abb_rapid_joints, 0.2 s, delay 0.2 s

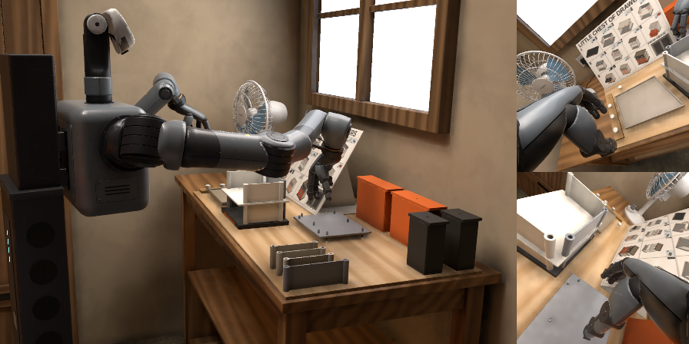R joints 75 31 -54 62 88 -79 -36, 683 -56 842, -5 -22 -97, 20 95 -23, 90, tips 17 -6 124, 28 100 125, 6 100 125, -13 40 67. L joints 7 56 23 130 59 -100 23, 482 401 956, -1 0 -100, -100 0 1, 50, tips 17 -13 124, 27 -80 125, 6 -80 124, -13 -40 67. Torso joints 515. Base. Camera -293 -1360 1262, 49 84 -21, 87 -50 1
T_ROB_R: MoveAbsJ [75.0,30.9,-54.4,62.1,88.1,-79.0,-36.3], vmax, fine, tool0;
T_ROB_R: g_MoveTo 89.7;
T_ROB_R: Set_thumb [16.6,-6.4,123.5];
T_ROB_R: Set_index [28.4,99.8,124.8];
T_ROB_R: Set_middle [5.6,99.8,124.5];
T_ROB_R: Set_ring [-13.1,40.0,66.8];
T_ROB_L: MoveAbsJ [6.7,55.5,23.5,130.0,59.1,-100.3,22.8], vmax, fine, tool0;
T_ROB_L: g_MoveTo 50.1;
T_ROB_L: Set_thumb [16.9,-13.3,123.8];
T_ROB_L: Set_index [26.6,-80.0,124.5];
T_ROB_L: Set_middle [5.6,-79.8,124.5];
T_ROB_L: Set_ring [-13.1,-40.3,66.6];
Set_torso [515.4];
Set_base [0.0,0.0,0.0];

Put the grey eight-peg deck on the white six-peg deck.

T_ROB_R: MoveAbsJ [74.5,31.6,-54.2,63.4,88.1,-78.9,-35.9], vmax, fine, tool0;
T_ROB_R: Set_thumb [16.8,-6.0,123.5];
T_ROB_R: Set_index [28.9,99.7,124.8];
T_ROB_R: Set_middle [5.6,99.3,124.4];
T_ROB_R: Set_ring [-13.1,40.0,66.9];
T_ROB_L: MoveAbsJ [6.7,55.5,23.5,130.4,59.1,-100.4,23.1], vmax, fine, tool0;
T_ROB_L: g_MoveTo 49.5;
T_ROB_L: Set_thumb [16.8,-13.3,123.8];
T_ROB_L: Set_index [26.5,-80.2,124.5];
T_ROB_L: Set_middle [5.6,-80.0,124.6];
T_ROB_L: Set_ring [-13.2,-40.2,66.7];
Set_base [-1.4,0.0,-0.3];
